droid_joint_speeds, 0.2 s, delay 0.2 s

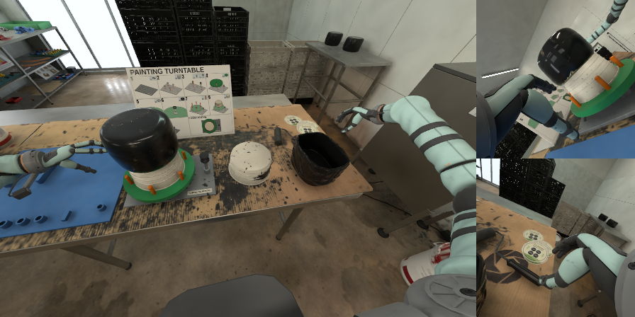R joints 36 74 -12 66 105 -60 23, 592 -542 985, 23 33 -92, 95 -26 14, 50, tips 13 8 104, 18 70 105, 3 70 105. L joints 47 67 -40 57 -43 87 57, 559 348 972, 24 -66 -71, -24 67 -71, 81, tips 13 11 103, 18 -86 105, 3 -89 105. Torso joints 238. Base. Head -11 40. Camera 145 -16 1362, 66 -14 -74, -19 -98 3

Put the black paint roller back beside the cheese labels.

done
